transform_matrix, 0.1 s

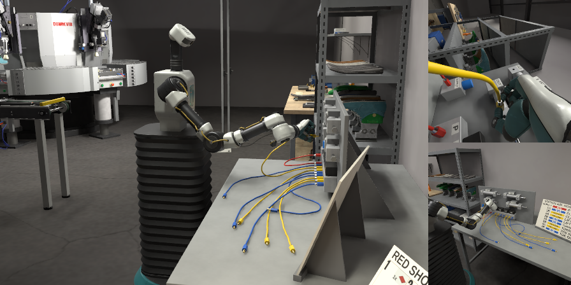R 696 -131 198, 76 40 -52, 0 79 62, 3, tips 17 34 106, 19 59 108, 7 46 62, -11 43 55, -22 43 50. Base. Camera 666 -2248 651, -20 95 -22, 98 20 -1
matrix: -0.654 0.000 0.756 0.696 0.466 0.788 0.403 -0.131 -0.596 0.616 -0.515 0.198; gripper: 0.003; thumb: 0.017 0.034 0.106; index: 0.019 0.059 0.108; middle: 0.007 0.046 0.062; ring: -0.011 0.043 0.055; little: -0.022 0.043 0.050
base: 0.000 0.000 0.000

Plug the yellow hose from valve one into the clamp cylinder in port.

matrix: -0.647 -0.002 0.763 0.699 0.469 0.787 0.400 -0.132 -0.601 0.616 -0.508 0.199; gripper: 0.000; thumb: 0.018 0.043 0.102; index: 0.020 0.050 0.103; ring: -0.010 0.044 0.055; little: -0.022 0.043 0.051
